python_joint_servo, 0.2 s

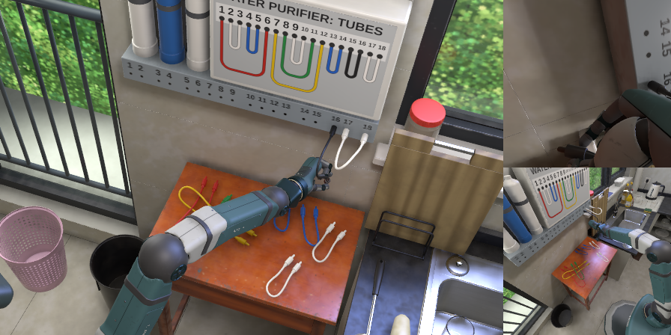R joints 21 27 90 -11 -30, 745 -265 297, 48 -50 -72, 86 9 50, 8, tips 15 30 124, 15 64 125, 6 43 74. Torso joints 513. Base. Camera -333 -455 1649, 59 22 -78, 40 -91 4
arm.servo_j([0.365, 0.466, 1.569, -0.189, -0.517])
arm.gripper.move(0.008)
arm.move_thumb(0.015, 0.030, 0.124)
arm.move_index(0.015, 0.064, 0.125)
arm.move_middle(0.006, 0.043, 0.074)
torso.move(0.513)
base.move(0.000, 0.000, 0.000)

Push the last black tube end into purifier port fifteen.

arm.gripper.move(0.004)
arm.move_thumb(0.015, 0.034, 0.124)
arm.move_index(0.015, 0.059, 0.125)
arm.move_middle(0.006, 0.043, 0.075)
